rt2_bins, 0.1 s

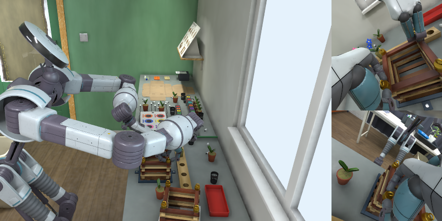R 696 -64 118, 0 -1 -100, -100 4 0, 9, tips 24 36 133, 26 78 135, 9 54 92. L 567 65 117, 0 1 -100, -98 -19 0, 10, tips 24 -36 133, 26 -78 135, 9 -54 93. Base. Camera 602 -1278 976, 5 91 -42, 100 -4 3

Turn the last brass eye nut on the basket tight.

0 129 128 128 128 128 97 255 128 133 126 129 123 126 128 127 126 128 128 128 128 128 98 255 129 123 126 129 132 126 128 128 126 128 128 128
